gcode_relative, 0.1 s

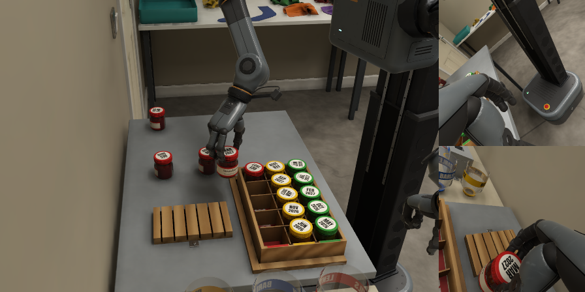R 530 23 172, 1 0 -100, 93 37 1, 47, tips 16 13 124, 26 77 125, 6 77 124, -13 42 57. L 262 441 128, 0 0 -100, 30 95 0, 60, tips 16 -8 124, 27 -85 125, 6 -85 125, -13 -40 67. Camera 956 889 793, -36 -77 -53, -91 42 0

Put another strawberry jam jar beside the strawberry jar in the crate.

T1 G91 G1 X-16.5 Y10.1 Z-0.6 A-0.1 B-0.3 C1.3 S32.0
T2 G91 G1 X0.0 Y0.0 Z0.0 A0.0 B0.0 C0.0 S60.2
